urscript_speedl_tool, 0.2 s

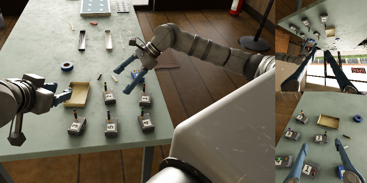R -46 584 728, -66 74 -14, -37 -15 92, 102. L -201 420 471, 18 59 79, -93 -15 32, 30. Camera 677, 2 66 75, 100 -3 0

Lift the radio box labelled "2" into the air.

speedl(in_tool([-0.005, 0.007, 0.082, 0.11, -0.16, 0.49]), a=5) # right
rq_move(45) # right
speedl(in_tool([-0.025, 0.005, 0.020, 0.02, 0.17, 0.71]), a=5) # left
rq_move(193) # left
